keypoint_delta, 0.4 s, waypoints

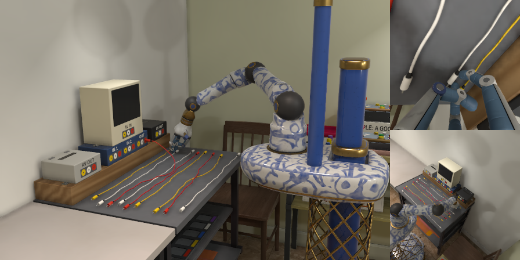R -103 594 1934, -34 93 13, -87 -37 32, 26, tips 0 28 102, 15 9 147, -15 9 146. Base. Camera 608, 0 25 97, 100 2 0

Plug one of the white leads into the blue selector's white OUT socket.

R516499505495499489498503467t500500500i500500500m500500500 B500500500
